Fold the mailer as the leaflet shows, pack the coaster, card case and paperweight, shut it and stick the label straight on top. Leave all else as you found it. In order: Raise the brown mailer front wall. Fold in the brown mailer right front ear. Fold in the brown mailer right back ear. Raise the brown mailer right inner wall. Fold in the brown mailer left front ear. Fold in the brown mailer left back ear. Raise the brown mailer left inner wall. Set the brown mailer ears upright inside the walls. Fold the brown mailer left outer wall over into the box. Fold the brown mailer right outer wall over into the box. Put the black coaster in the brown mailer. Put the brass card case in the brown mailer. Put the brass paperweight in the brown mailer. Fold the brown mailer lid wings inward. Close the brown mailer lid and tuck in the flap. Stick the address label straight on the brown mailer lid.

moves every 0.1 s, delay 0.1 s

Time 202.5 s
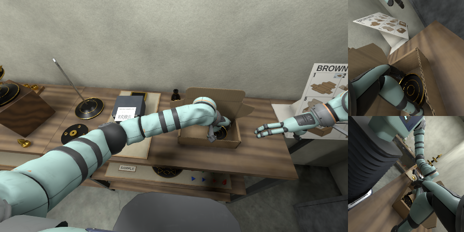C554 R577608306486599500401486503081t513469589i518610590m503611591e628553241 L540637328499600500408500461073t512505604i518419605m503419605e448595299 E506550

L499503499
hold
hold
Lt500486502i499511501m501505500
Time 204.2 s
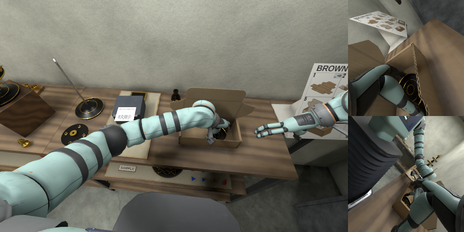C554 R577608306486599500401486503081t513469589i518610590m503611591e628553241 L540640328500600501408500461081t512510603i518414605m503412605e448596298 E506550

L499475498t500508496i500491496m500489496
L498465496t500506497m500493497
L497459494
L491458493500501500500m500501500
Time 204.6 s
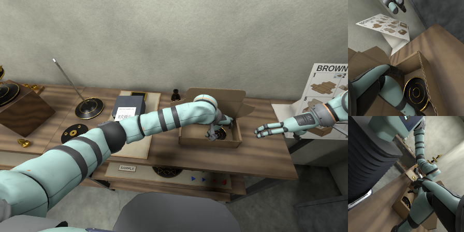C554 R577608306486599500401486503081t513469589i518610590m503611591e628553241 L540631327500600501408500461081t512516601i518406602m503403602e448593301 E506550

L481462494501502500500t501501499
L464474496502505500500
L450486498503507501500
L443493499504508501500
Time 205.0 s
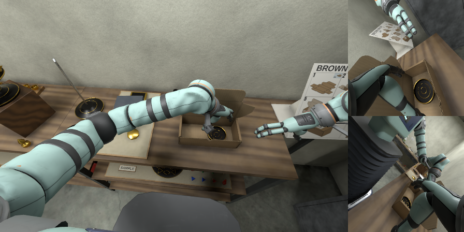C554 R577608306485599500401485503081t513469589i518610590m503611591e628553241 L532615325500600503407501464081t513517600i518405601m503404602e439589305 E506550

L442495500504509501500
L443495500504509501500
L443495500504508501500e449496485
L443495500504508501500e450494481
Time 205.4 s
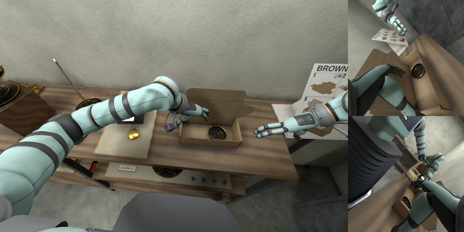C554 R577608306486599500401486503081t513469589i518610590m503611591e629553240 L508613326500600510403502476081t513517599i518405601m503404602e416588302 E506550

L443495501504508501500e451489479
L443495505504508501500e454486477
L444495511504509501500e460485477
L448494521504509502500e469484482
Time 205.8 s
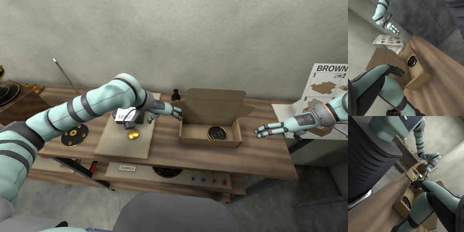C554 R578608306486599500401486503081t513469589i518610590m503611591e629553241 L484611327501599517401503488081t513517599i518405601m503404602e394584293 E506550

L452493529504508501500e479485488
L458493536504507501500e488488495
L463495540504506501500e498491503
L470497544503505501500e506495510
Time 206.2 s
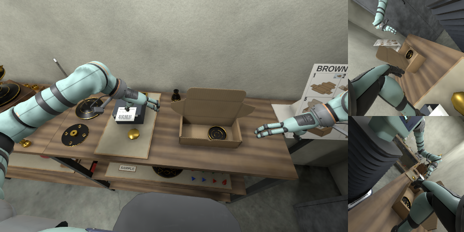C554 R578608306486599500401486503081t513469589i518610590m503611591e629554241 L463608340502597522400502501081t513517599i518405601m503404602e384578287 E506550

L476500546502504501500e514498516
L482503547
L487505549
L490507550
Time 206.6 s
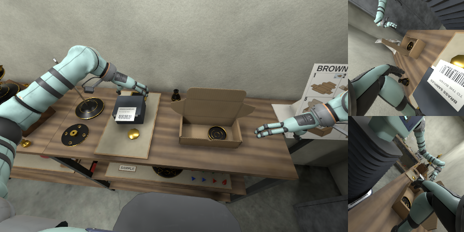C554 R578608306486599500401486503081t513469589i518610590m503611591e629553241 L452609360504597524400502508081t513517599i518405601m503404602e389576294 E506550

L491507546
L495504527
L499500507
hold
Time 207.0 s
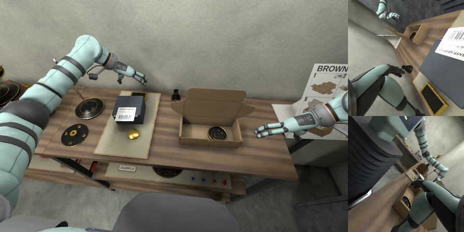C554 R577608305486599500401486503081t513469589i518610590m503611591e629553240 L448612378504597524400502508081t513517599i518405601m503404602e402574303 E506550

hold
hold
hold
L500518504
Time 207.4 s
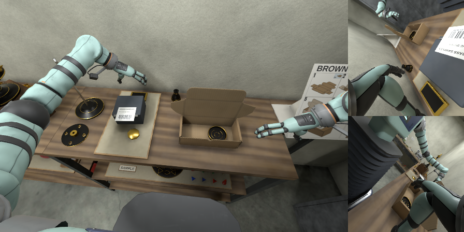C554 R578608306486599500401486503081t513469589i518610590m503611591e629553241 L448611378503597525400501508081t513517599i518405601m503404602e402574304 E506550

L500535508499501501500
L501539508498502501500
L501535507
L500528504
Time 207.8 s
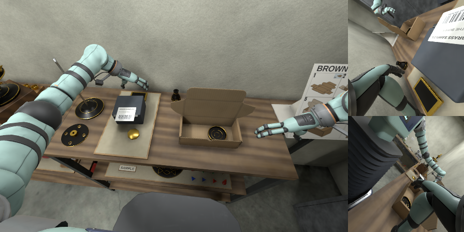C554 R578608306486599500401486503081t513469589i518610590m503611591e629553240 L449624381503597523400501509081t513517599i518405601m503404602e409577306 E506550

L500521502500500501500
L500518502
L499516502
L499509501
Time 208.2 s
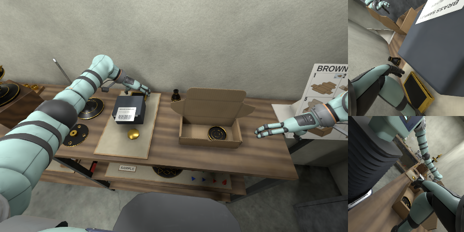C554 R578608306486599500401486503081t513469589i518610590m503611591e629553240 L449635383502597522400500510081t513517599i518405601m503404602e417579308 E506550

L500502499
L500499498
hold
Lt500498502i500506503m500503502
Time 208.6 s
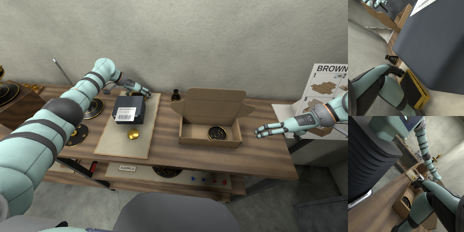C554 R577608305486599500401486503081t513469589i518610590m503611591e629553240 L449638384502597523400500510081t513517599i518405601m503404602e420578309 E506550

Lt499492504i500511504m500508503
Lt499489505i500513504m500512503
Lt500488504i500505502m500511502
Lt500497501i500499500m500498500
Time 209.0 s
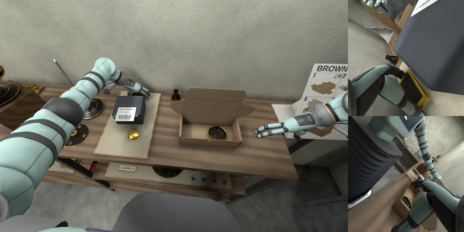C554 R577608306486599500401486503081t513469589i518610590m503611591e629553240 L449638384502597523400500510081t512511603i518413605m503413605e420578309 E506550

Lt501490502i500505501m500498499
Lt501482503i499512503m500502500
Lt501481503i499514503
Lt501477503i500519503m500510501
L499500499500500500500t501475504i500519503
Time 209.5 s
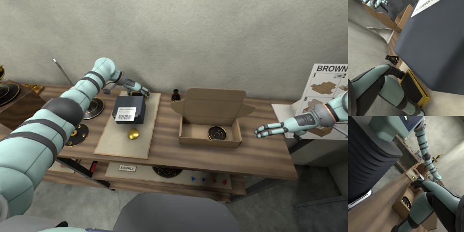C554 R577608306486599500401486503081t513469589i518610590m503611591e629553241 L449638384502597523400500510081t512509603i517412605m503413605e420578309 E506550

Li500517503m500507501
hold
hold
L498491498
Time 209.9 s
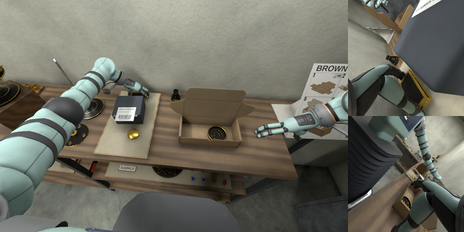C554 R577608306486599500401486503081t513469589i518610590m503611591e628553241 L449638384502597523400500510081t512511603i518414605m503416606e420578309 E506550

L498480498
L498467496
L499457493
L499453492
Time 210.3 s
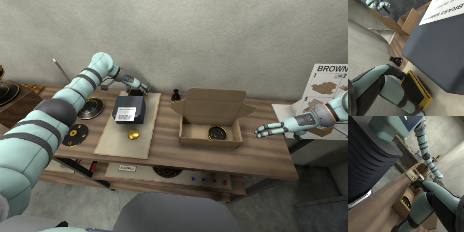C554 R578608305486599500401486503081t513469589i518610590m503611591e629553240 L449630383502597523400500509081t512511603i518415606m503416606e415578307 E506550

L500454490
L502459480e473489491
L504468466
L507481452
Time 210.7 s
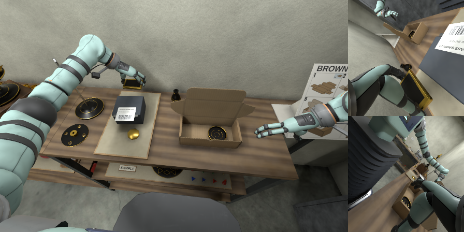C554 R577608305486599500401486503081t513469589i518610590m503611591e629553240 L449611378501597523400499509081t512511603i518415606m503416606e403574304 E506550

L510492444
L514497443
L520499445499500499500
L529502449499499499500
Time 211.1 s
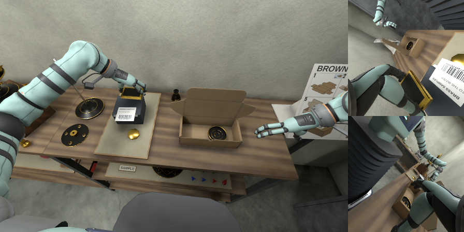C554 R578608306486599500401486503081t513469589i518610590m503611591e629553240 L454607356501597524400499509081t512511603i518415606m503416606e388575293 E506550

L536504454499498499500
L542504460499497499500t502472504i499514502m500504500
L545504465e517516507
L547504473500498499500
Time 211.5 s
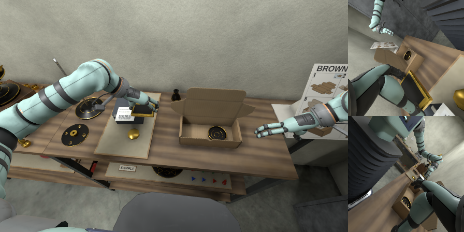C554 R578608306486599500401486503081t513469589i518610590m503611591e629553241 L469609336501597523400499506081t512511603i518415606m503416606e386578290 E506550

L549504482500498499500
L550504492
L549504499500499499500
L549503503e546510518
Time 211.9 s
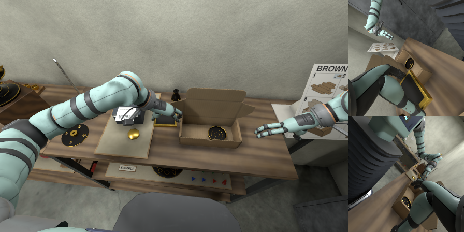C554 R578608306486599500401486503081t513469589i518610590m503611591e629554241 L490611328501597523400500503081t513511603i517415606m503416606e400585297 E506550

L548503506500499500500e547508515
L548503506
L544502506
L526500504501499499500
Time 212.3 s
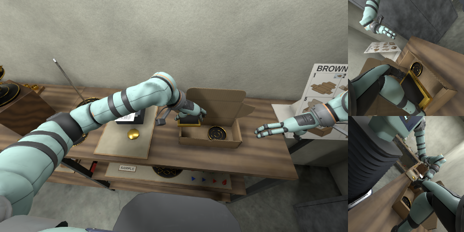C554 R577608306486599500401486503081t513469589i518610590m503611591e629553240 L512614330500598522400500502081t513511603i517415606m503416606e421588304 E506550

L508499501
hold
hold
hold
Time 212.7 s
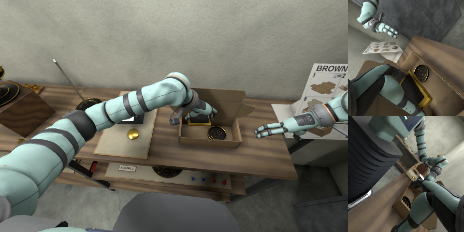C554 R577608306486599500401486503081t513469589i518610590m503611591e628553241 L519614331500597523400500501081t513511603i517415606m503416606e427588305 E506550

hold
L499509499
L498521498
L497525498
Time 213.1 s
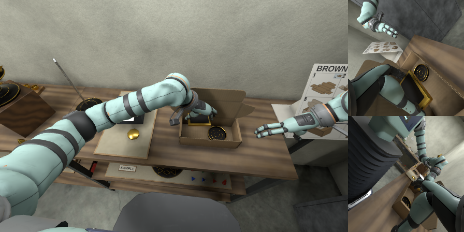C554 R577608306486599500401486503081t513469589i518610590m503611591e628553241 L519616331500597523400500501081t513511603i517415606m503416606e427589305 E506550

L497526499
L498527499
L499526499
L499524499
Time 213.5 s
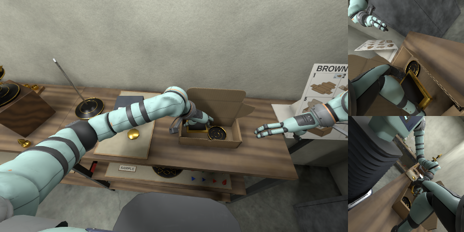C554 R577608306486599500401486503081t513469589i518610590m503611591e629553241 L518629331500597523400500501081t513511603i517415606m503416606e427595300 E506550

L499520499
L499513499e503509493
L499509498
hold
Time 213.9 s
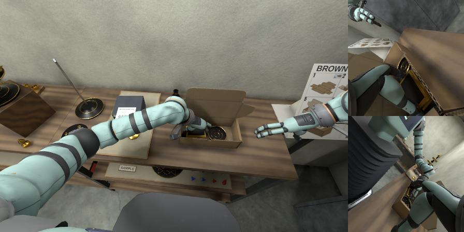C554 R577608306486599500401486503081t513469589i518610590m503611591e629553241 L519637331501597523400501501081t513511603i517415605m503416606e427599297 E506550

L499505500
Lt500472504i503515503m500505500
hold
L500499500500500500500
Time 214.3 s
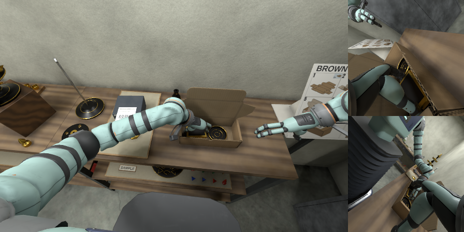C554 R578608306486599500401486503081t513469589i518610590m503611591e629554241 L519638332503597523400503501081t513510603i516414605m503416606e428600297 E506550

hold
Lt499473504i501515502
hold
hold
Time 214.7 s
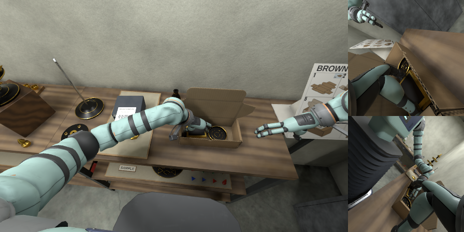C554 R577608306486599500401486503081t513469589i518610590m503611591e629553241 L519638331504597523400504501081t512510603i518415605m503416605e427600296 E506550

L499498499500500500500
Lt502472504
hold
hold
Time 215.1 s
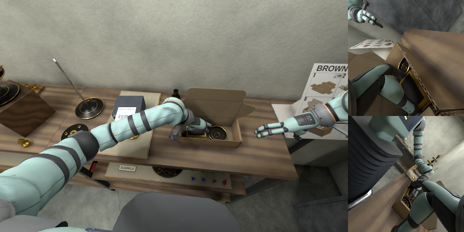C554 R577608306486599500401486503081t513469589i518610590m503611591e629553241 L519638331504597523400504501081t511510603i518415606m503416605e426600296 E506550

Lt502479504i500511502m500504500
Lt500493502i500503501m500501500
Lt499500500i500499500m500499500
Lt499501500i500498500m500498500
Lt500502499i500498499m500498500
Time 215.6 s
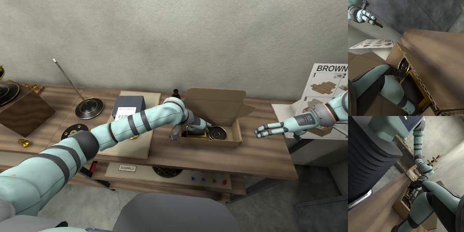C554 R577608306486599500401486503081t513469589i518610590m503611591e629553241 L519637331504597523400504501081t511511603i518414605m503415605e427600296 E506550

Lt500503499i500496499m500497500
Lt500503498i500495498m500497500
L499499499t500502499i500494498
Li500494498
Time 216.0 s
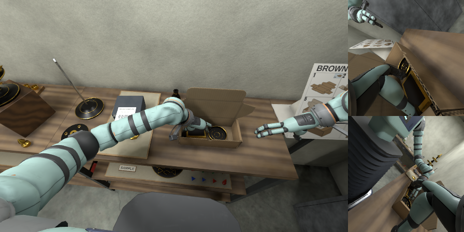C554 R577608306486599500401486503081t513469589i518610590m503611591e629553241 L519638331504597523400504501081t511514602i518414605m503412605e427600296 E506550

Li500495497m500499500
Li501497498
Li500500499
hold
hold
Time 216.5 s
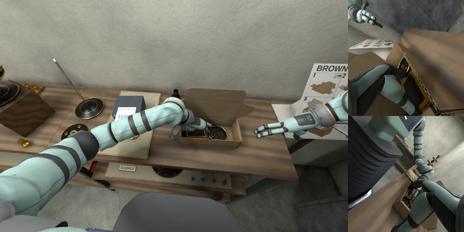C554 R577608306486599500401486503081t513469589i518610590m503611591e629553241 L519638331504597523400504501081t511515601i518411604m503411606e427600296 E506550

hold
Li501497498
Li501497498
Li501496497
Li501496497
Li501495496
Li501494496
hold
Lt501499500i499500500m500497498
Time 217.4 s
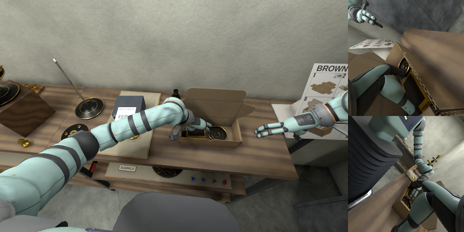C554 R577608306486599500401486503081t513469589i518610590m503611591e629553241 L519638331504597523400504501081t511515601i519408602m503411606e427600296 E506550

Li499502502
hold
hold
hold
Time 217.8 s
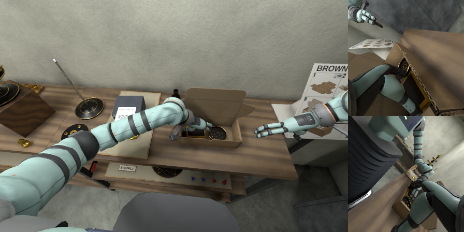C554 R577608306486599500401486503081t513469589i518610590m503611591e629553241 L519638331504597523400504501081t512514601i518407602m503408604e427600296 E506550

L499490498500500503500
L498480497
L498469495
L495461492
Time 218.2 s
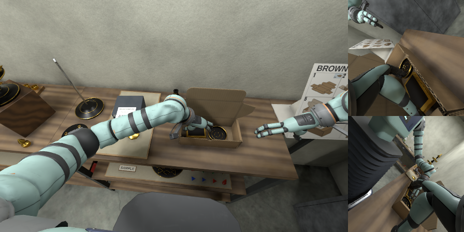C554 R577608306486599500401486503081t513469589i518610590m503611591e629553241 L518634331501597523400501501081t512513602i518408603m503408604e427598298 E506550

L482462491499501501500t501500500
L468470489
L455481488498501501500
L446491488497501501500e453493486
